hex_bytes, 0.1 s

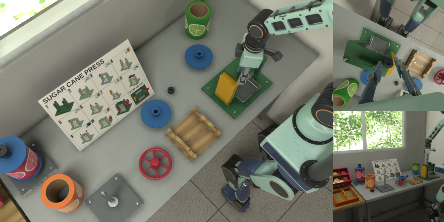R 272 985 586, 0 100 1, -13 1 -99, 40. Base. Camera 1982, 0 91 41, 100 1 0

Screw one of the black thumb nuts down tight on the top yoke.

80080080080980456CB45800800800
